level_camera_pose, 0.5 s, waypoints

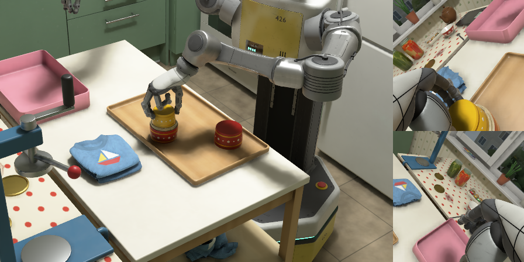R -307 812 1856, 0 100 0, -54 0 -84, 104, tips 9 -10 133, 25 112 135, 7 113 135, -11 113 131. L -64 1030 1597, 0 100 0, 96 0 29, 56, tips 12 -13 134, 26 -85 135, 6 -85 135, -11 -46 60. Camera 1127, 2 57 82, 100 -3 0
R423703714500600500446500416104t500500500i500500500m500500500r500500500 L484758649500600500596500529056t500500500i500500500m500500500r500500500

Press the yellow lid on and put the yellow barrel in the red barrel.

L484759649500600500596500529041t500492500i500504500m500504500r500501500
